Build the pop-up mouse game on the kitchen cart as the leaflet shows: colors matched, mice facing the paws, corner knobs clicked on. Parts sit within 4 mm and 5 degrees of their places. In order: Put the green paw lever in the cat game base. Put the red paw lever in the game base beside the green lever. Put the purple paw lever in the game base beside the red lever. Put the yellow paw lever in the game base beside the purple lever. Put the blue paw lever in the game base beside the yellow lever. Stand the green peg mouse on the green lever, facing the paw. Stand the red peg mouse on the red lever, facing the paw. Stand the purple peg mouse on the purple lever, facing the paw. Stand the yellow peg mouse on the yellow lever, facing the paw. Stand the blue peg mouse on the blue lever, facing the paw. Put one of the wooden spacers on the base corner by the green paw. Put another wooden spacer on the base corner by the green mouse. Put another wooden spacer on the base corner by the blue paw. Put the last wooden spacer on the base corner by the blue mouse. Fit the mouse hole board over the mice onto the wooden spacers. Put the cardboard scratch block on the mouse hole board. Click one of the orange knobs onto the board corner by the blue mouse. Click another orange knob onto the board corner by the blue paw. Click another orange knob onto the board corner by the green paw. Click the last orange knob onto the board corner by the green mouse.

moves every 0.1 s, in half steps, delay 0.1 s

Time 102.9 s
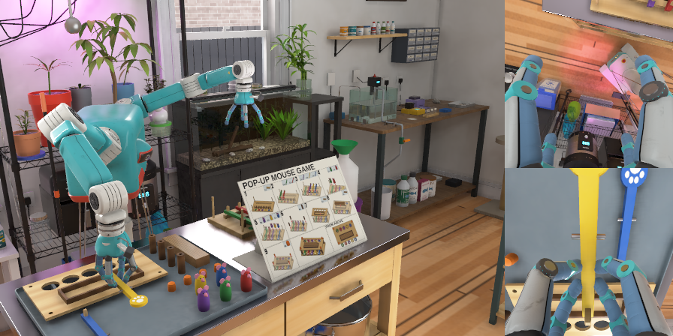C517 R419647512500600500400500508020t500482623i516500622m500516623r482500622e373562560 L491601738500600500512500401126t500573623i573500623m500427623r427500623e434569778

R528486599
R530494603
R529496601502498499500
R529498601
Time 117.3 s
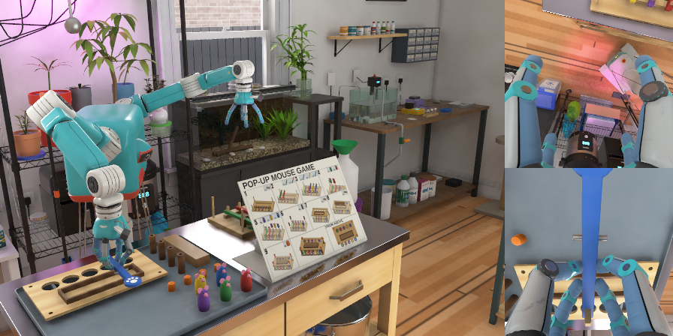C517 R417644523500600499401500511019t500484622i517500622m500517622r483500622e368557564 L491601738500600500512500401126t500573623i573500623m500427623r427500623e434569779

R537498599502504499500
R537496599502506499500
R536496598502506499500
R536498598500506500500m499482490r516500492
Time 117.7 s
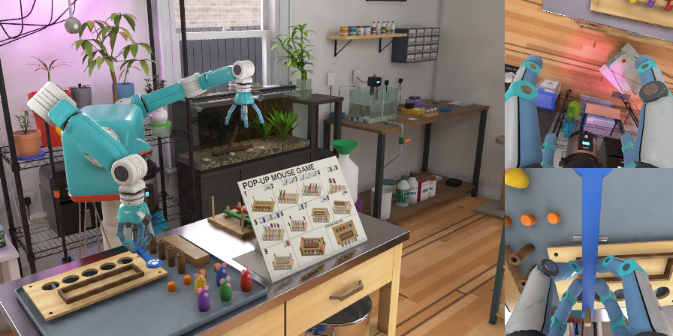C517 R424644542500600500401500514019t500484622i517500622m500517622r483500622e368553567 L491601738500600500512500401126t500573623i573500623m500427623r427500623e434569779

R537498599500506500500
R535496600502506499500
R535496598502506499500
R536498598502506499500e526520484
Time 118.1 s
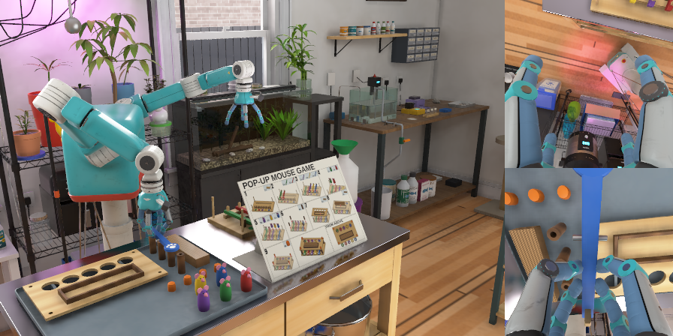C517 R433644567500600499402500519019t500484622i517500622m500516622r482500622e372551568 L491601738500600500512500401126t500573623i573500623m500427623r427500623e434569779

R536498598502506499500
R536496598502506499500
R536496598500506500500
R535498600500506500500
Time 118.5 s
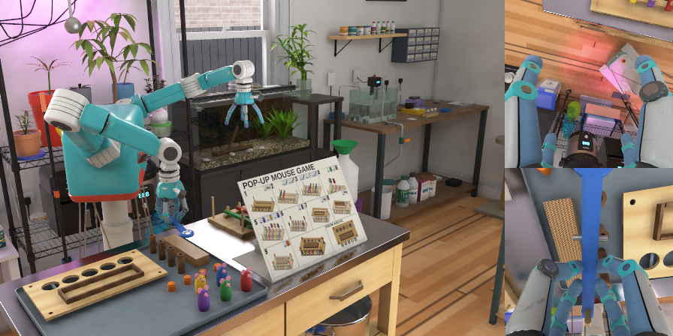C517 R442644589500600500403500523019t500484622i517500622m500516622r482500622e382560562 L491601738500600500512500401126t500573623i573500623m500427623r427500623e434569778

R537498599502506499500
R538498597502506499500
R542496595e614646496
R547496597500504500500e622622525
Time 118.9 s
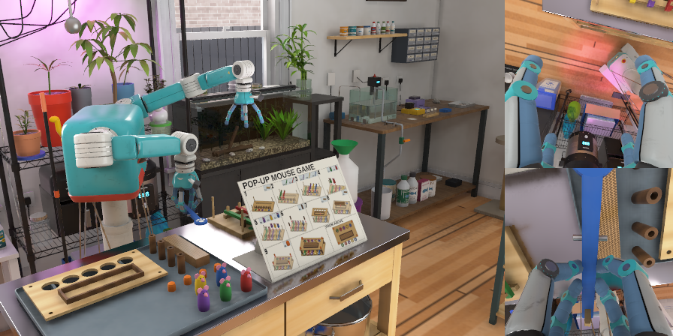C517 R450644610500600500403500526019t500484622i517500622m500516622r482500622e403590556 L491601738500600500512500401126t500573623i573500623m500427623r427500623e434569779

R555496594500504500500e619592548
R564498581500504500500t500513493m499482490r515500493e609564563
R576498569m499481490e592542564
R583498560m499481490e578512564
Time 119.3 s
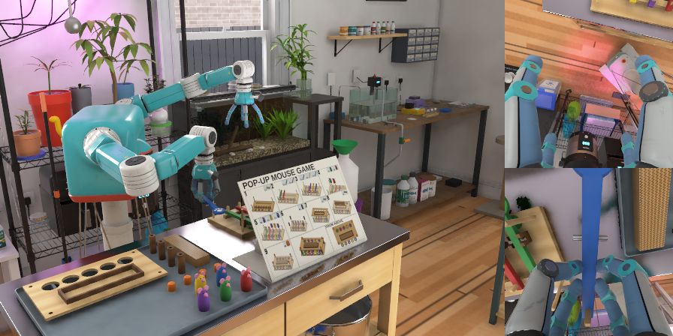C517 R465643628499600500404499529019t500484622i517500622m500516622r482500622e427605569 L491601738500600500512500401126t500573623i573500623m500427623r427500623e434569779

R585498554m499481490e570500565
R586498552m499481490e565490568
R583498549499502498500m499481490e554484564
R567496538m499481490
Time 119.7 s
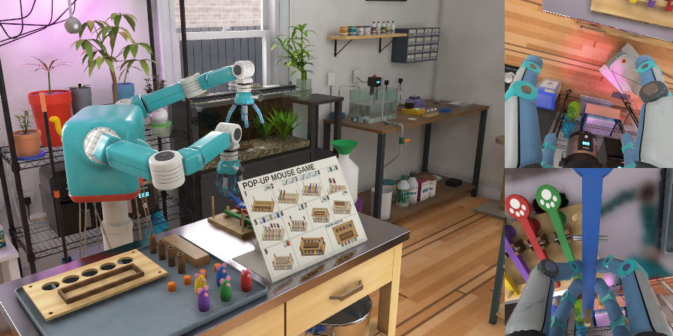C517 R485643640499600500404499529019t500484622i517500622m500516622r482500622e442603584 L491601738500600500512500401126t500573623i573500623m500427623r427500623e434569778

R547496527m499481490
R522498514m498481490
Rm498481490
R497496499m498481490
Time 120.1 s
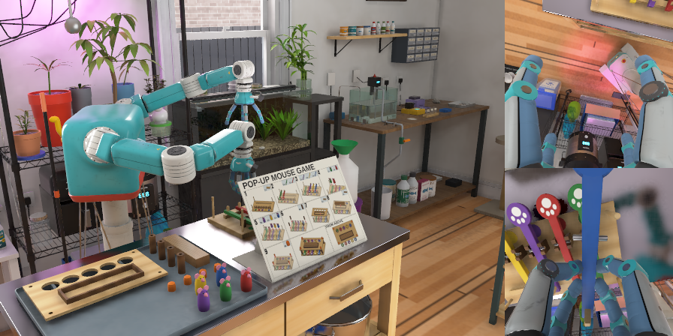C517 R491643644499600500404499530019t500484622i517500622m500516622r482500622e445603589 L491601738500600500512500401126t500573623i573500623m500427623r427500623e434569779

Rm498481490
Rm498481490
Rm498481489
Rm498481489 B500500505
Rm498481489 B500500518
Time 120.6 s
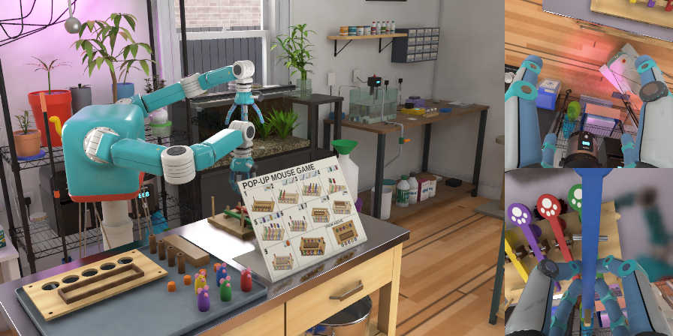C517 R491643644500600500405500530019t500484622i517500622m500516622r482500622e446603589 L491601738500600500512500401126t500573623i573500623m500427623r427500623e434569779

R498496501m498481490 B500500536
Rm498481490 L495496504 B500501551
R500496504m498481490 B500503557
R501498502500498500500m498481490 B500505557
